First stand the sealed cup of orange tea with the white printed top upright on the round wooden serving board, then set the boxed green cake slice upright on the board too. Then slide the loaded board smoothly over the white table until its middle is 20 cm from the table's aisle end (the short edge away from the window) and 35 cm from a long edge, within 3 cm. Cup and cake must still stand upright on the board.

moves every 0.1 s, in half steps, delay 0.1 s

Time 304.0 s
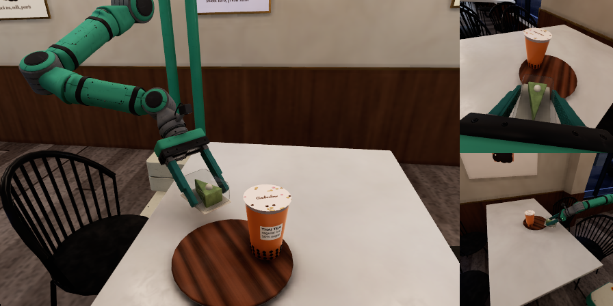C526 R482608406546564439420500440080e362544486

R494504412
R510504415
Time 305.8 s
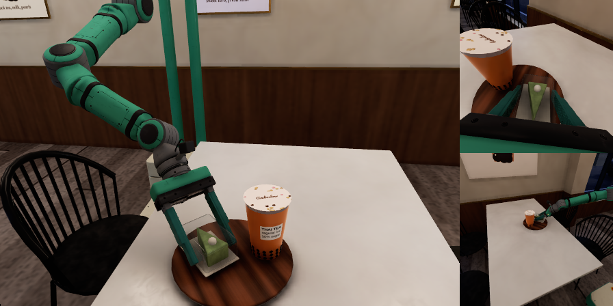C526 R488617372545564438419500442080e386540475

hold
R500502500
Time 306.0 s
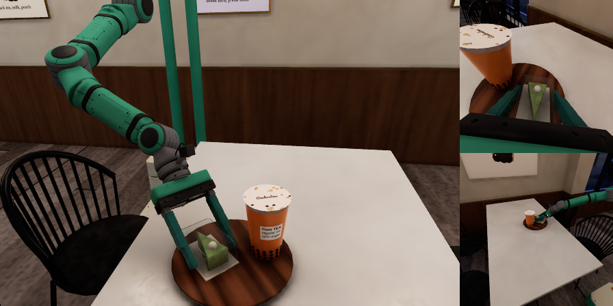C526 R488618372545564438419500442100e386540475

hold
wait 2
R498492504
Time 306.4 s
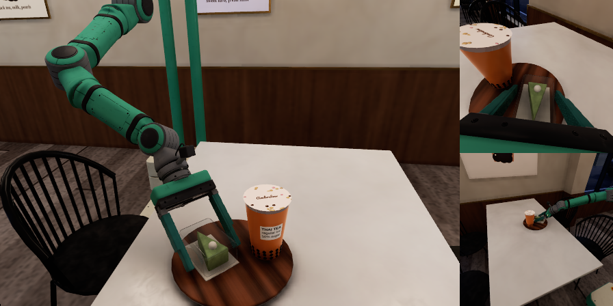C526 R488618372545564438419500442100e386540475

R495480506
R493464510e477478496
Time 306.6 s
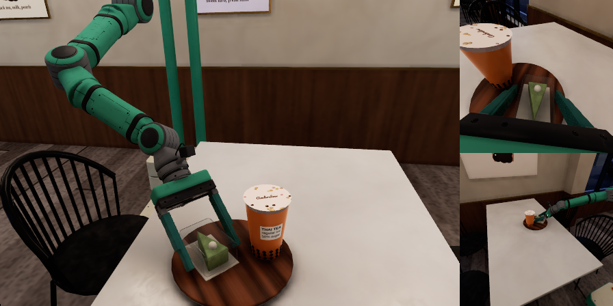C526 R488616373545564438419500442100e385540475

R491452511502502501491e474468495
R490454513509508504500e484460491
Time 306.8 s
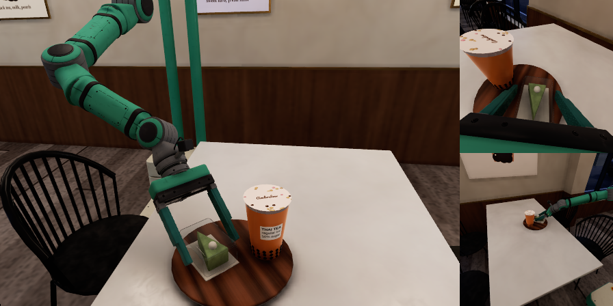C526 R487612374544564438418500442095e382536475

R488458512517514506488e500450485
R489462515521518507500e513446482
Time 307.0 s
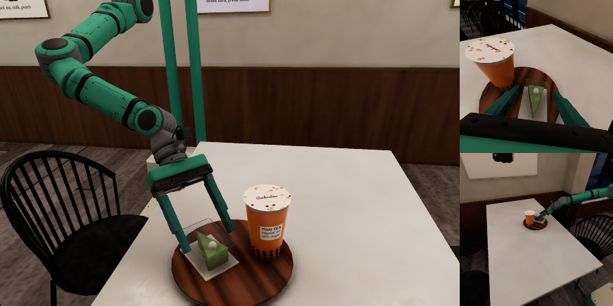C526 R486607375541568439416501445080e382531473

R490464517524520509490
R503470523526520510490
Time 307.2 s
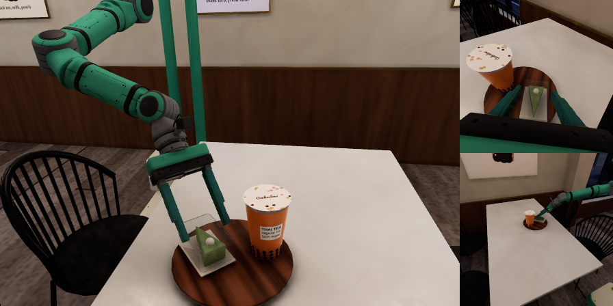C526 R484603377534574442412503452080e384525472

R513478526526520510490
R524490529526522510500
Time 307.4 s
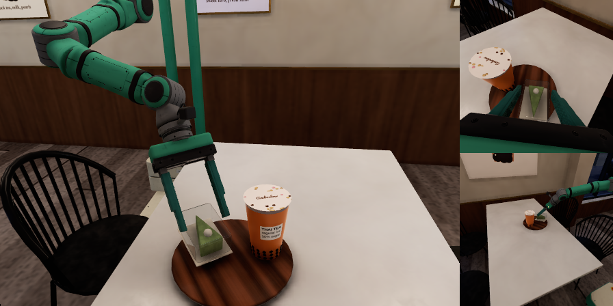C526 R485600380527581447409504459079e388521470

R528502530526522510500
R532510530524522511500
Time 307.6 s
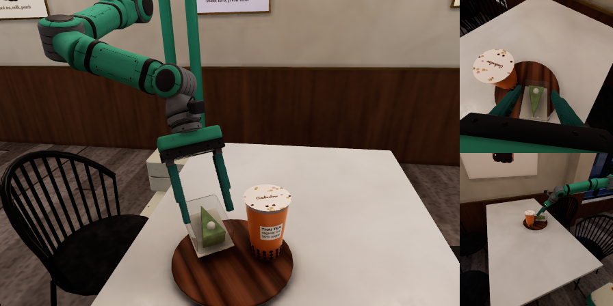C526 R488599383520586454405505468079e396519468

R531514528524522511500
R532518526524520509500
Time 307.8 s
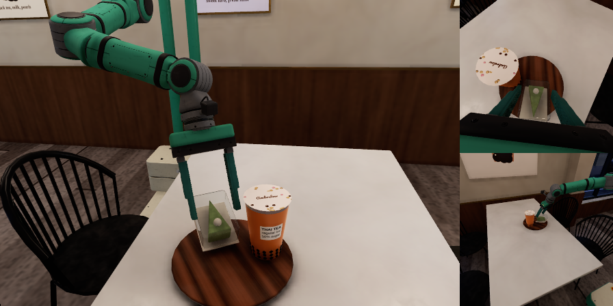C526 R491601386513591461403503476079e405518467

R528524526524520509500
R526534525516514507500
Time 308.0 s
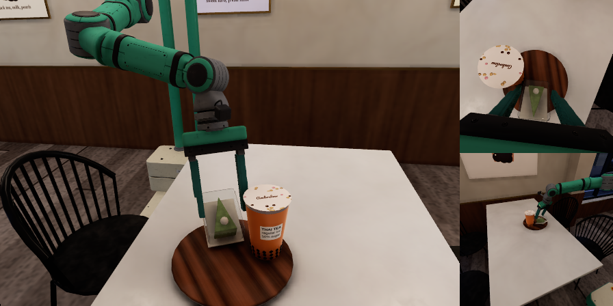C526 R494603389507595469401502484079e415519468

R528550521507506503500
R519566515
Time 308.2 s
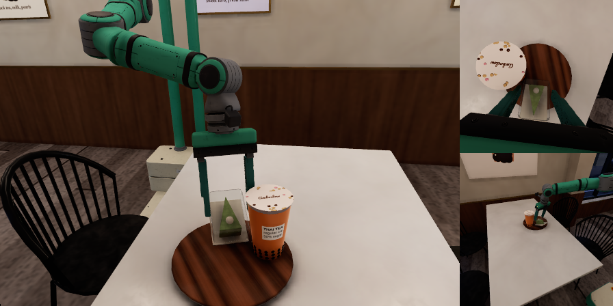C526 R497606392503596474401500489080e420521468

R513562510
R508568512
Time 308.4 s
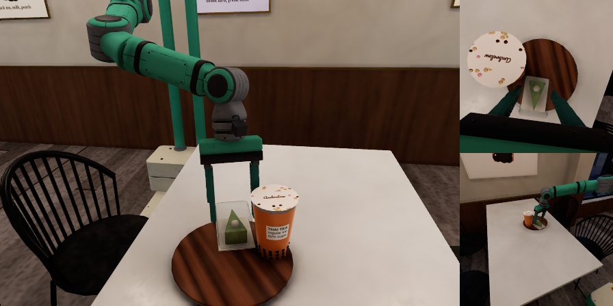C526 R499609392502596473401500489079e421522469

R506566511
R501554507
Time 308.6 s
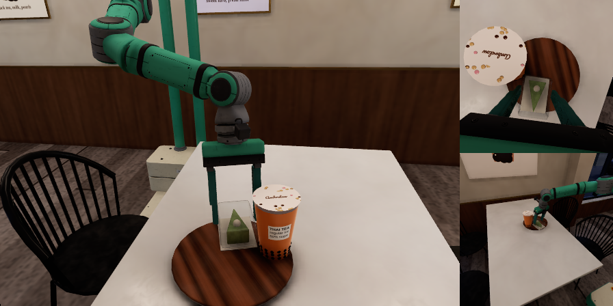C526 R500613393503596473401500489079e422524469

R501546507
hold
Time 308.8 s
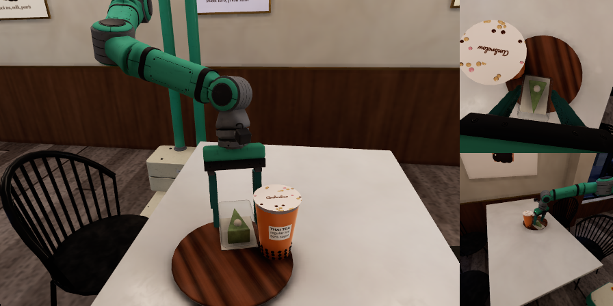C526 R500614393503596472401500489080e422524469

R499540506
hold
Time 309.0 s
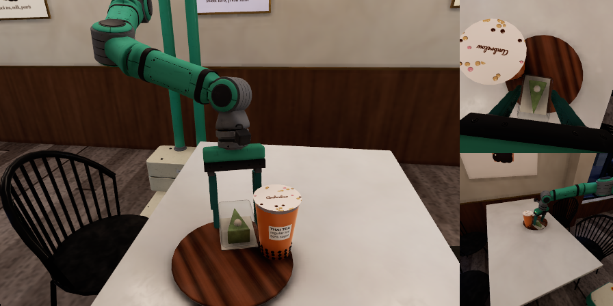C526 R500614393503596472401500489079e422524469

hold
R498532505504500500504
R498522505
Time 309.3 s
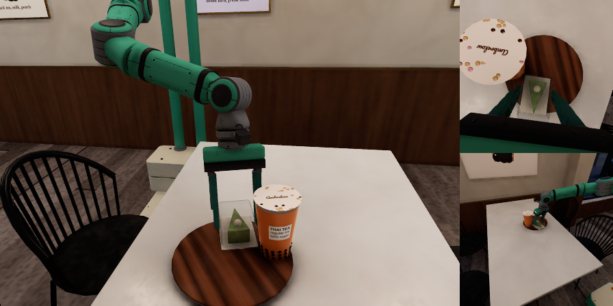C526 R500614393503596473401500489080e422524469

R496504505502500501500
R493486501
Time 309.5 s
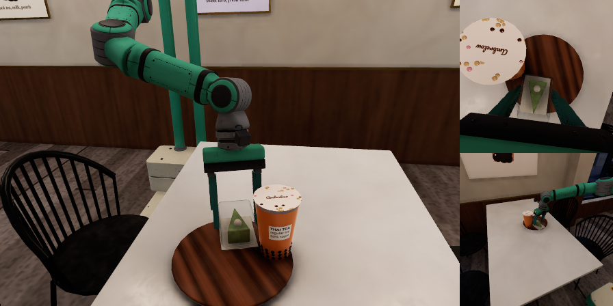C526 R500614394503596473401500490080e422524469

R486472492500496500500
R481470480498494499500
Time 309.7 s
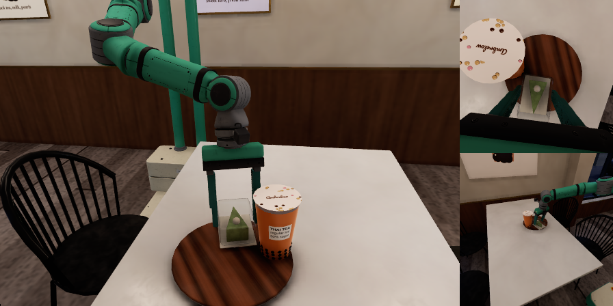C526 R498612393503596473401500488079e420523469

R470480469498490499500
R467488461500484500500
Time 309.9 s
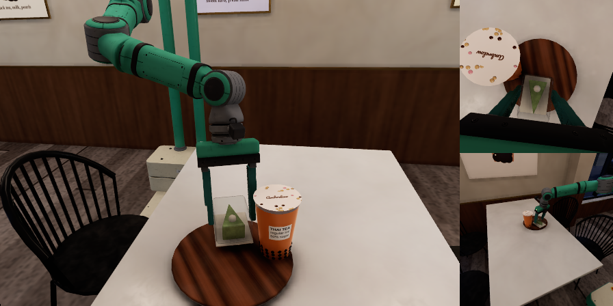C526 R495609390504596473401500485079e418522468

R471494458500478500500
R480498462498474499500
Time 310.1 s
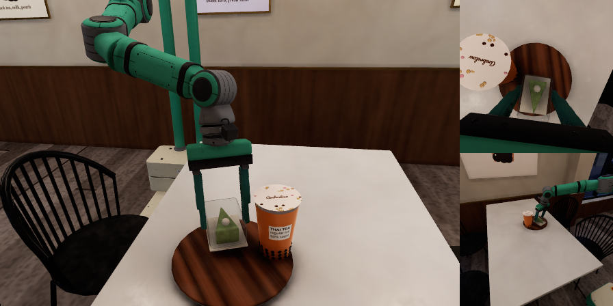C526 R492609385506596474403500476079e417522468

R485498465497470501500
R487498466499468502500
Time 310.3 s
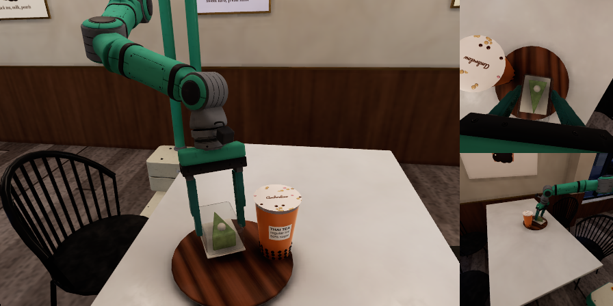C526 R490609381509596474406500465079e418522468

R489500466500468500500
R489500466498468499500
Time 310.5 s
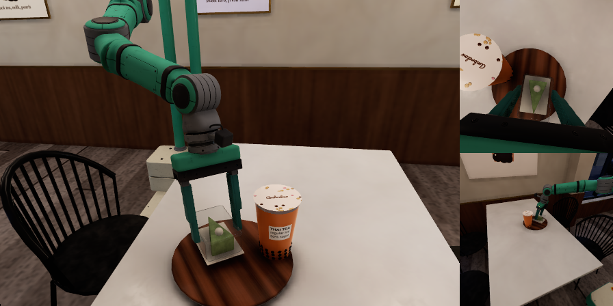C526 R489609377513596476411500454079e420523469

R491500472498474499500
R495500482500484500500
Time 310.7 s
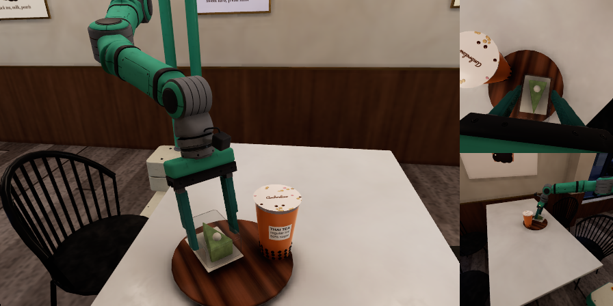C526 R488609374516596477417500445079e423523469

R497500492500492500500
R497498497500496500500
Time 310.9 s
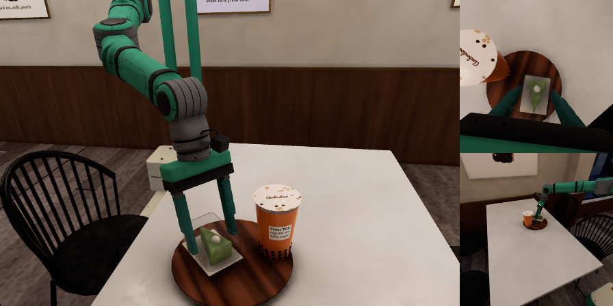C526 R488609373516596477419500442079e425523469

hold
hold
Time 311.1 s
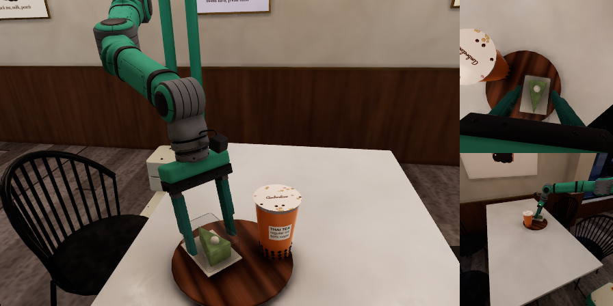C526 R488609373517596478419500441079e425523469

R500500500
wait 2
R500504500
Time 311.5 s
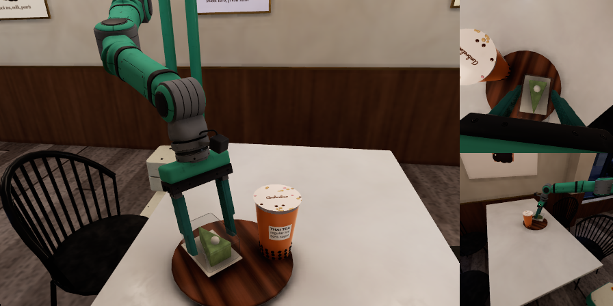C526 R488609373516596478419500441079e425523470

R500510500
R500514500
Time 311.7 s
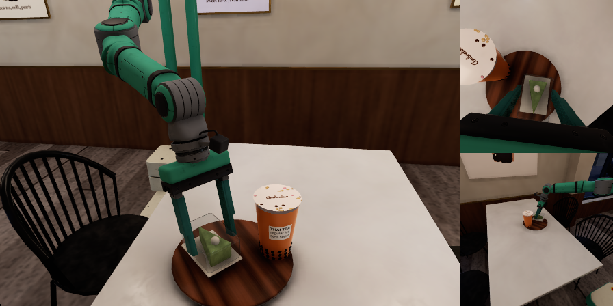C526 R488610373516596478419500441079e426524470

R500516500
R501516498
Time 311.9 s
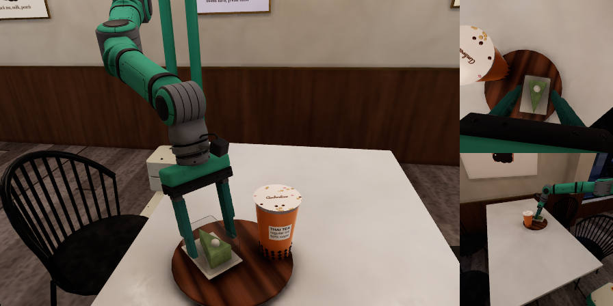C526 R488612373516596478419500441079e427525470

R501512498499500502520
hold
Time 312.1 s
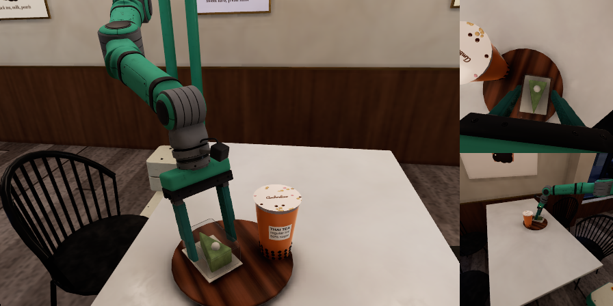C526 R488613373516596478419500441079e428526471

R500500500500500500500
hold
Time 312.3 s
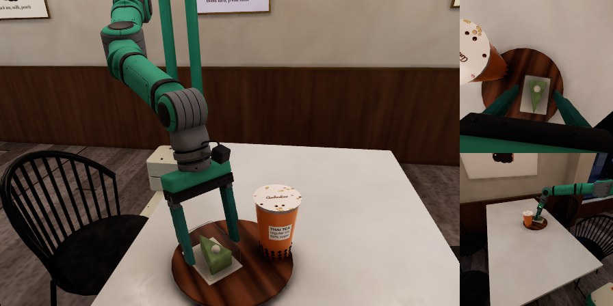C526 R488614373516596477419500441099e428526471

hold
hold
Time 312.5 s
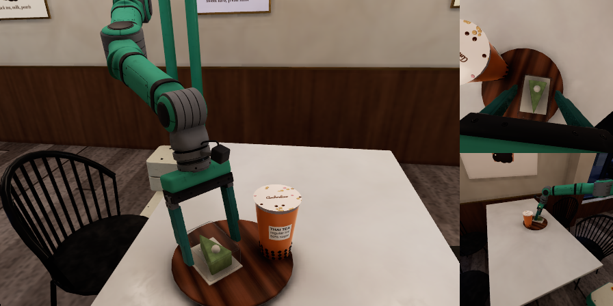C526 R488614373516596477419500441099e428526471

R498492504
R495480506
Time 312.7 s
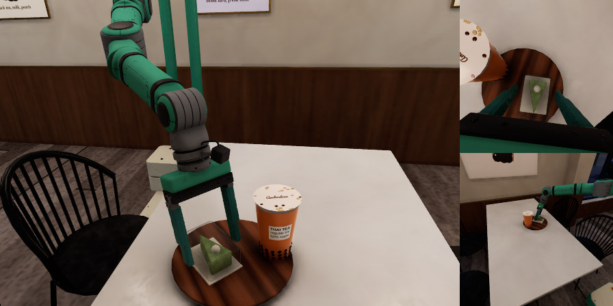C526 R488613373516596478419500441099e427526470

R491460509
R492446514
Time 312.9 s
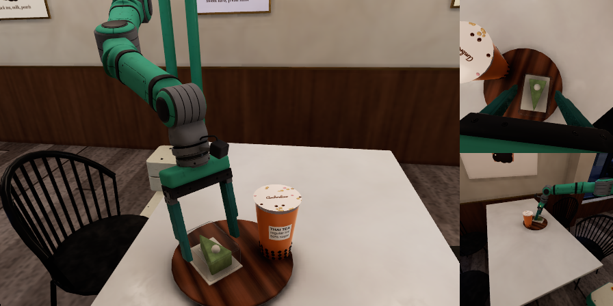C526 R487609374516596477419499441099e422523469

R494444522500502500500
R503450528500506500500
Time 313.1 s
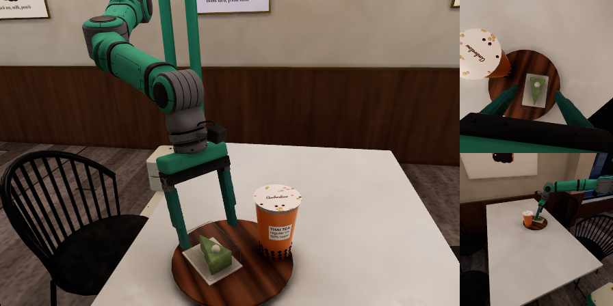C526 R486603376516596477419499442099e415520468

R510468531503516499500
R516484532503528499472
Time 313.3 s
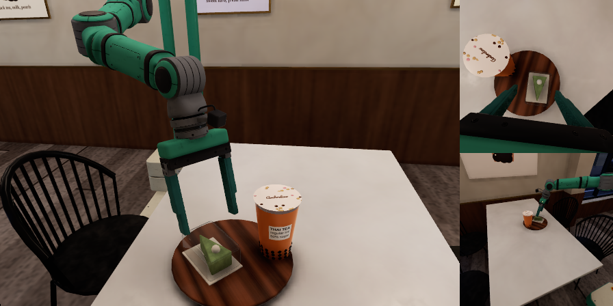C526 R487599380515596476415499447099e412517467

R522496534502534501500
R521502531502534501465
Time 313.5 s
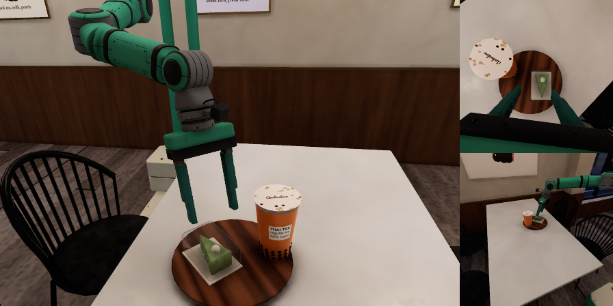C526 R489598383511596475409500458071e412516467

R523504532503534499500
R523506531503534499486
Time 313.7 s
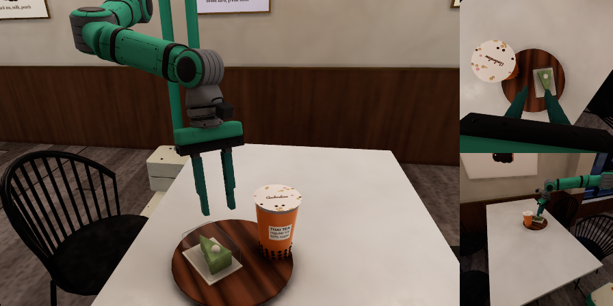C526 R492599387508596474404500471044e413516467

R522514530502530501500
R520524524502526501500
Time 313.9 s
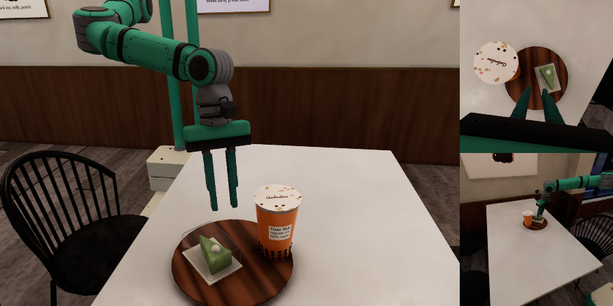C526 R494600390505596474402500482030e415516467

R521544521502514501500
R519560515
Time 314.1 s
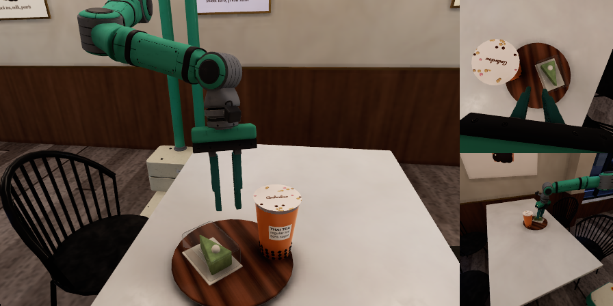C526 R497605393503597474401500489030e418518468

R514566508
R514562504
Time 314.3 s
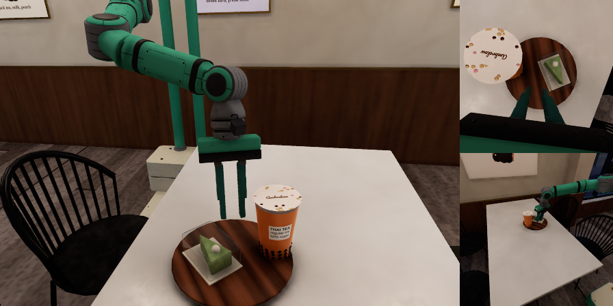C526 R498612394503597475401500489030e421522469

R508546502
R504524502
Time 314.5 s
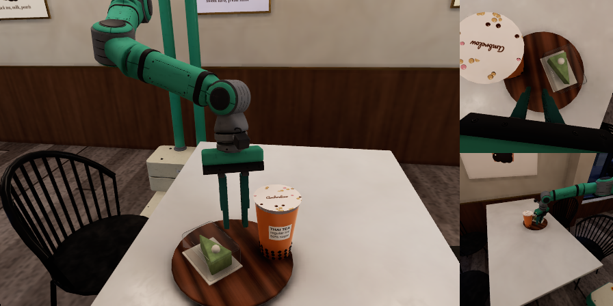C526 R500618394503597475401500489030e423525470

R502510501
R502504501
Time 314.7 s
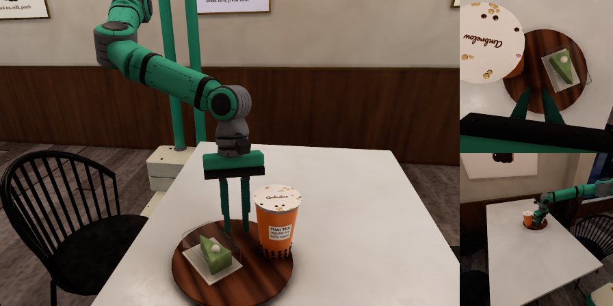C526 R500619394503597475401500489030e423526470

hold
hold
